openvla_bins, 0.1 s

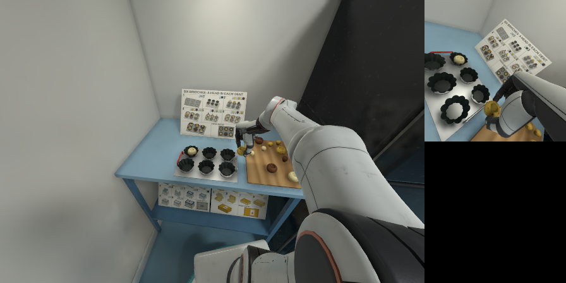R 148 37 696, 0 78 62, -32 -59 74, 25, tips 21 35 176, 22 98 178, 9 63 92, -14 59 82, -31 58 74. Base. Head -10 39. Camera 1441, 0 -78 -63

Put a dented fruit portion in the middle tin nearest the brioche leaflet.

112 124 134 128 128 128 18 128 128 128 128 128 128 128 128 128 128 128 128 128 128 128 128 128 128 128 128
